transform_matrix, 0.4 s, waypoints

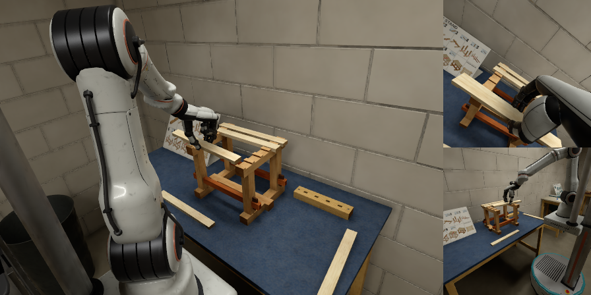R 506 340 338, 9 3 -100, 100 -2 9, 30, tips 22 43 176, 34 94 178, 9 94 178, -14 60 79, -31 59 72. Base. Camera -75 -380 804, 60 64 -47, 69 -72 -10
matrix: 0.017 0.996 0.088 0.506 0.999 -0.020 0.027 0.340 0.029 0.088 -0.996 0.338; gripper: 0.030; thumb: 0.022 0.043 0.176; index: 0.034 0.094 0.178; middle: 0.009 0.094 0.178; ring: -0.014 0.060 0.079; little: -0.031 0.059 0.072
base: 0.000 0.000 0.000

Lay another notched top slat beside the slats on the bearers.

matrix: -0.014 1.000 0.018 0.644 1.000 0.014 -0.001 0.317 -0.002 0.018 -1.000 0.344; gripper: 0.016; thumb: 0.025 0.078 0.163; index: 0.031 0.075 0.172; middle: 0.008 0.075 0.170; ring: -0.014 0.061 0.079
